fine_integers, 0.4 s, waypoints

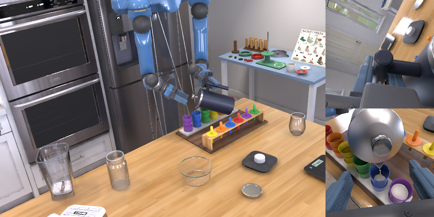R 480 -183 196, 56 63 -53, 80 -58 16, 94. L 584 -41 270, 99 -2 -15, -15 -28 -95, 24. Base. Camera 2049 -1092 1049, -81 39 -44, 48 87 -11
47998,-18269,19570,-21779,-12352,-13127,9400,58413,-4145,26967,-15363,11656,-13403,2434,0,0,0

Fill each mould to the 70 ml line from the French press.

47872,-18260,19636,-21775,-12357,-13143,9400,58267,-4144,27297,-15291,11636,-13421,0,9,-15,-1
